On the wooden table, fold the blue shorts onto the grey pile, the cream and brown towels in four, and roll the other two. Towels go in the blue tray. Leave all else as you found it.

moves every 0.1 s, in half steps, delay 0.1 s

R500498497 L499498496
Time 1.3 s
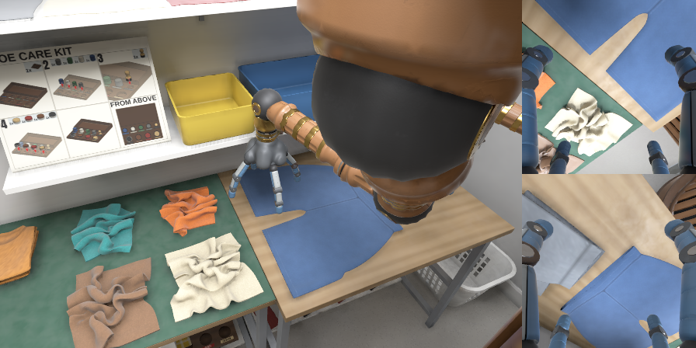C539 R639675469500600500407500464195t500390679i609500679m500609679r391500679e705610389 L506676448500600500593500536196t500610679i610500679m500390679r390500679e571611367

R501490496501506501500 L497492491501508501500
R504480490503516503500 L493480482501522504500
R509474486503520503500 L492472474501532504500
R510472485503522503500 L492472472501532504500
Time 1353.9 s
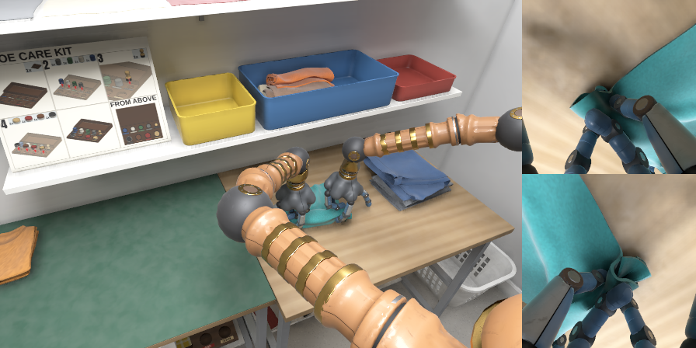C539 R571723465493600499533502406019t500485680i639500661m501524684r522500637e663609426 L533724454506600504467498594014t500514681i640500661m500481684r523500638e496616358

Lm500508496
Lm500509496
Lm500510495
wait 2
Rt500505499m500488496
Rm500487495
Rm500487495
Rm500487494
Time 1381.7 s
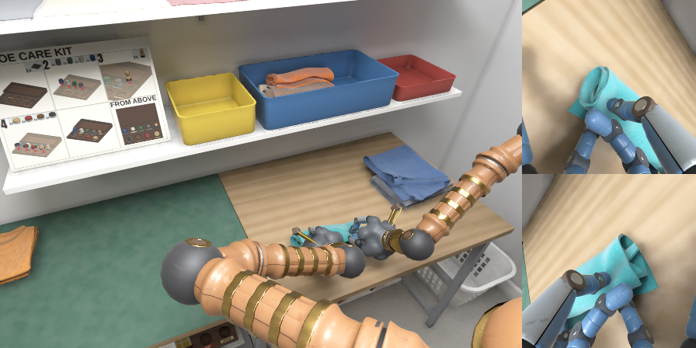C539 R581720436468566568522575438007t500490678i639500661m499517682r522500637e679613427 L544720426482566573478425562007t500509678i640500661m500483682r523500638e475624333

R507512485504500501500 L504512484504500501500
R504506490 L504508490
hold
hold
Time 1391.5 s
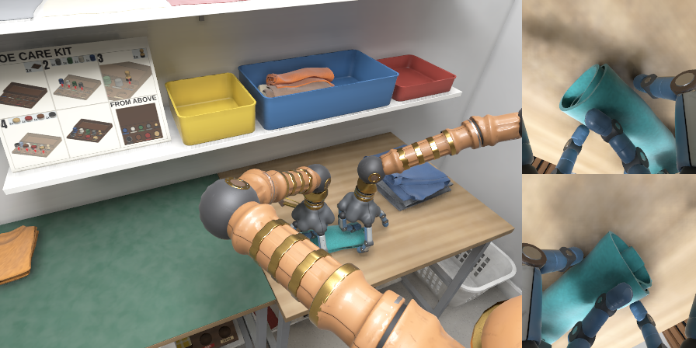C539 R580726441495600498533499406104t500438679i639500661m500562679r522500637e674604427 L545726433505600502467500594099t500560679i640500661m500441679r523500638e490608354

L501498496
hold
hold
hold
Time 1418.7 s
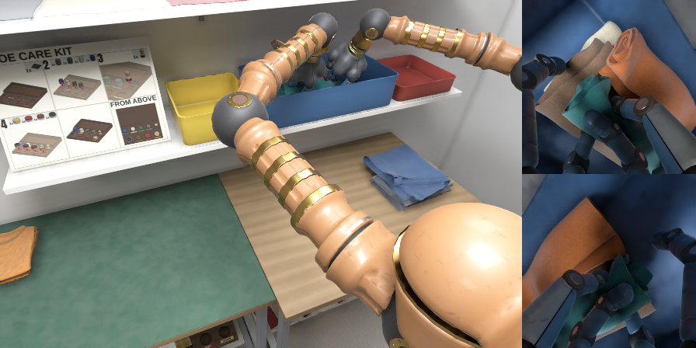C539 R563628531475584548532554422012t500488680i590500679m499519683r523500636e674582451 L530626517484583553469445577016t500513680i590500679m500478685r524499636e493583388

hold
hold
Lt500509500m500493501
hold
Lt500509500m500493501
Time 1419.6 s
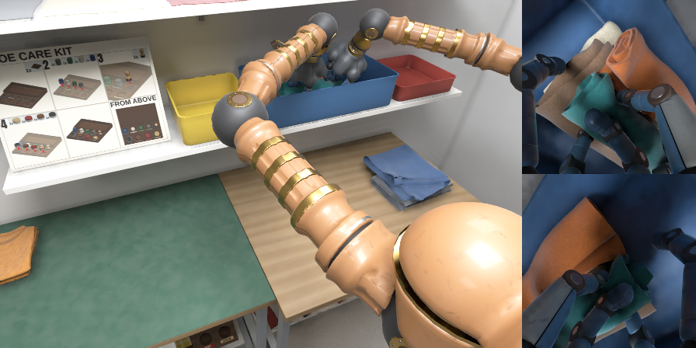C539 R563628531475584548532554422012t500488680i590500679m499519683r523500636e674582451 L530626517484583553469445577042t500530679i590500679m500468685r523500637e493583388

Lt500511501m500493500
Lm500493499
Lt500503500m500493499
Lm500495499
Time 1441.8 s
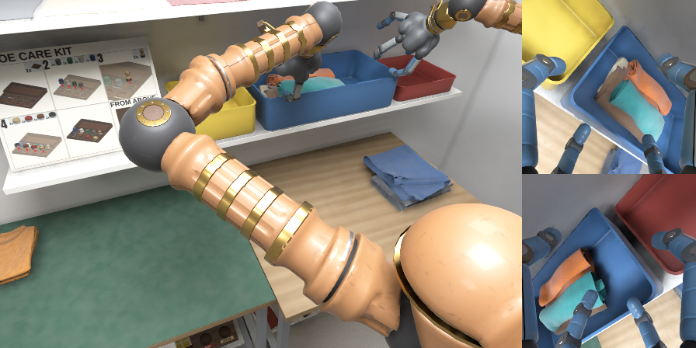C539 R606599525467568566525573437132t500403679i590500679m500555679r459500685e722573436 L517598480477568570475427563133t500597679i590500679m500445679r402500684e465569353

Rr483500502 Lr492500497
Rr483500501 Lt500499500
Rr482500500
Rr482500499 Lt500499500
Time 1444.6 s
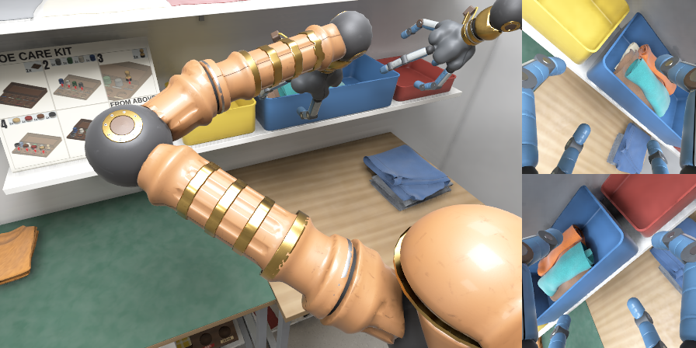C539 R616597493468569565526573436136t500405679i590500679m500561680r394500679e738569423 L525597451477569569475427564137t500595679i591500679m500438680r395500680e460565339

R509514441494500497500t500487501i517500500m500527498r488500500 L505516451496500499500t500512500i516500499m500473498r488500499
R508518445494500497500t500492501m500515499r489500500 L505518453494500497500t500508500
R509520446494500497500t500493500 L505518456494500497500t500507499
R509518444493500498500t500495499i501500500 L506518455494500497500t500504499i502500500
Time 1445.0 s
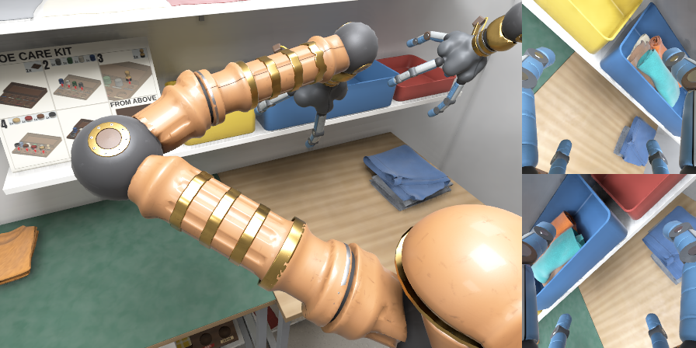C539 R619601480469571563527570434195t500393680i609500679m500608679r391500679e742568420 L526601440479571567473430566196t500607679i608500679m500392679r391500679e457566334

R509516446493500498500t500498499e509494489 L506516455493500498500t500501500e495500483
R506508466 L503508472
hold
hold
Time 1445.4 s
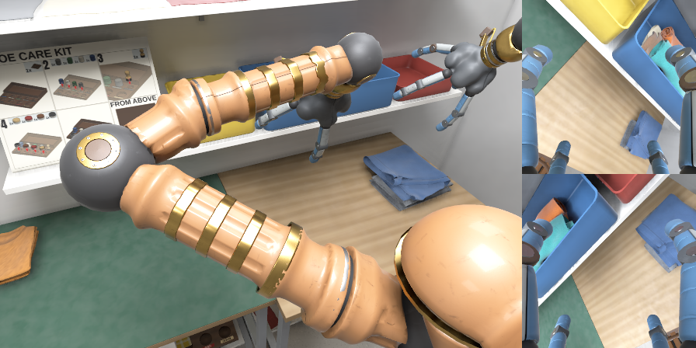C539 R621604470470574561527568432195t500390679i610500679m500610679r390500679e744567417 L528604432480574564473433569196t500610679i610500678m500390679r390500679e456567330

R500500500 L500500500
hold
hold
L501498496
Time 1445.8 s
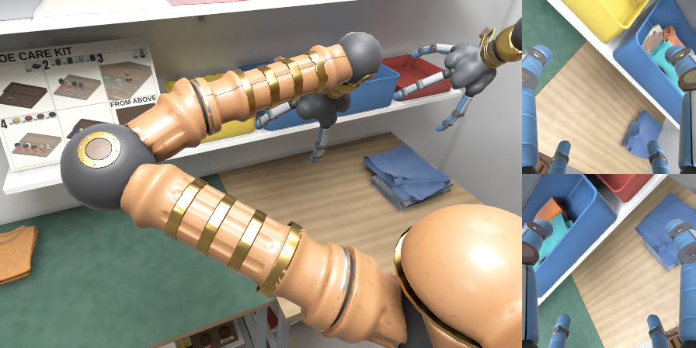C539 R620605470470574560528567431195t500390679i610500679m500610679r390500679e744567417 L528605433480574564473433569196t500610679i610500679m500390679r390500679e456566330

L500500497
hold
hold
hold
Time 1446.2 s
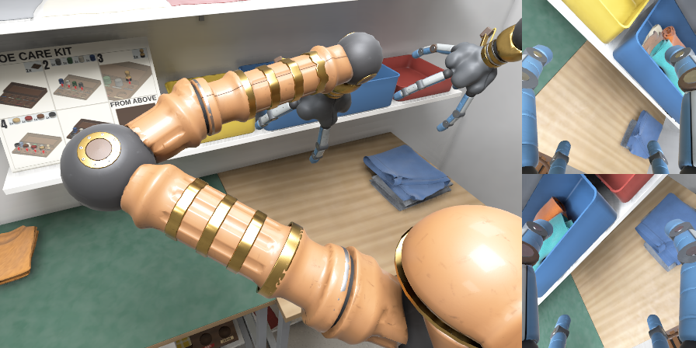C539 R621604470470574560528567431195t500390679i610500679m500610679r390500679e744567417 L528605432480574564473433569196t500610679i610500679m500390679r390500679e456567330

hold
hold
hold
hold
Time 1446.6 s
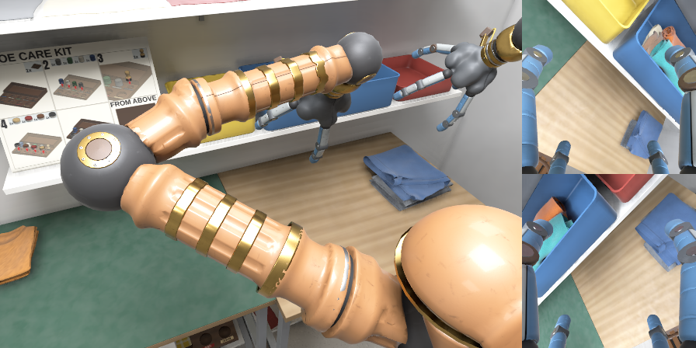C539 R621604470470574560528567431195t500390679i610500679m500610679r390500679e744567417 L528605432480574564473433569196t500610679i610500679m500390679r390500679e456567330

hold
hold
hold
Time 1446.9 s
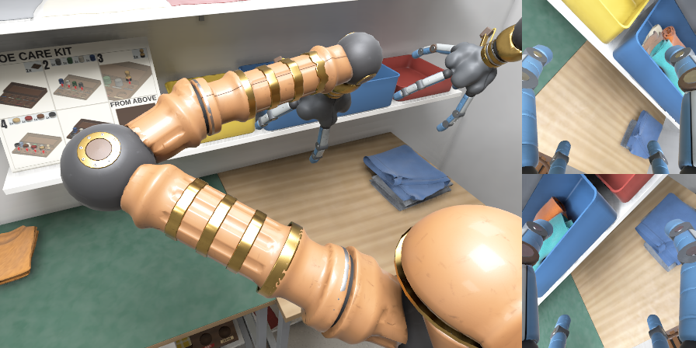C539 R621604470470574560528567431195t500390679i610500679m500610679r390500679e744567417 L528605433480574564473433569196t500610679i610500679m500390679r390500679e456567330

hold
hold
hold
hold
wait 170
done
